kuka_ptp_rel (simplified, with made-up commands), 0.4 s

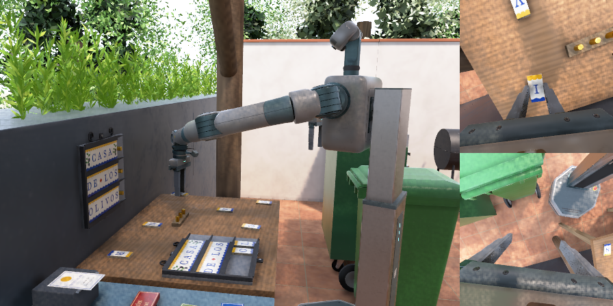R joints 90 88 -94 142 -93 87 -126, 345 -416 1036, 0 1 -100, 0 100 1, 128. L joints 75 32 -92 65 82 -75 47, 733 282 866, 1 1 -100, -22 98 0, 37. Torso joints 798. Base. Camera -401 1556 1367, 55 -82 -18, -83 -56 1

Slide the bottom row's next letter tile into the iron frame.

R: PTP_REL {A1 -0.06, A2 0.01, A3 -0.06, A4 -0.17, A5 -0.04, A6 -0.09, A7 -0.18}
L: PTP_REL {A1 -0.87, A2 12.15, A3 -1.95, A4 21.25, A5 -3.30, A6 0.98, A7 -21.64}
L: GRIP(0.1)
